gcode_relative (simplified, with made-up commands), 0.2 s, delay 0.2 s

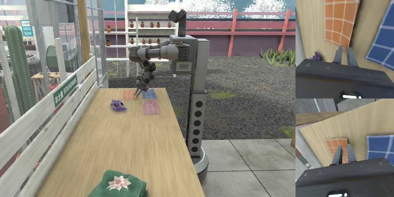R 435 -234 834, 55 4 -84, -83 -4 -55, 16. L 426 -12 836, 55 3 -83, -83 -4 -55, 16. Base. Camera 304 1778 1486, 1 -93 -36, -100 -1 0

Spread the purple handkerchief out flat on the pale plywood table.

T1 G91 G1 X-1.3 Y-0.6 Z8.4 A-0.2 B2.1 C0.0 S16.1
T2 G91 G1 X-1.0 Y0.0 Z8.6 A-0.2 B2.0 C0.0 S16.1
